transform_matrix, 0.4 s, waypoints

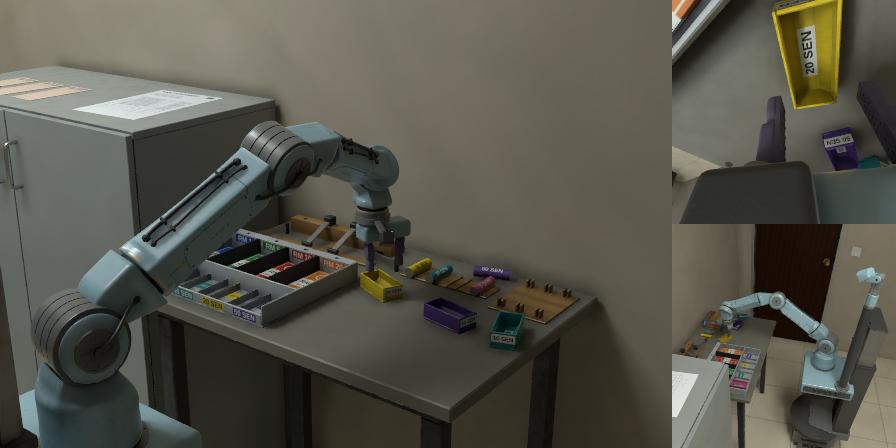R 717 -30 71, 0 0 -100, 92 -39 0, 56. Base. Camera -616 -1030 724, 73 60 -32, 63 -78 -1
matrix: 0.395 0.919 -0.002 0.717 0.919 -0.395 -0.002 -0.030 -0.003 -0.001 -1.000 0.071; gripper: 0.056
base: 0.000 0.000 0.000

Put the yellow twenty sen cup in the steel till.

matrix: 0.395 0.919 -0.002 0.721 0.919 -0.395 -0.002 -0.022 -0.003 -0.001 -1.000 0.046
